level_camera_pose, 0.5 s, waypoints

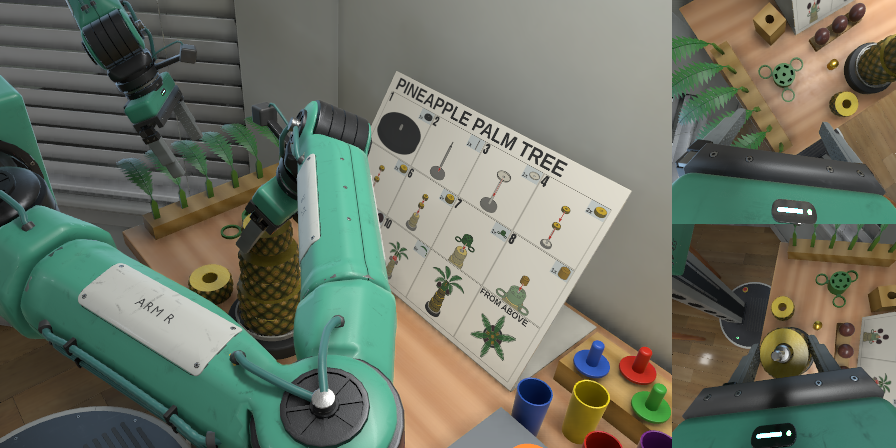R -96 540 684, -44 85 30, 56 0 83, 69. L -252 564 925, 40 92 -3, -7 0 -100, 110. Camera 727, 0 61 79, 100 0 0
R476635421456585530556500583069 L437641481540592497493500400110

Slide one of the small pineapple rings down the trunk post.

R476638421456585530556500583067
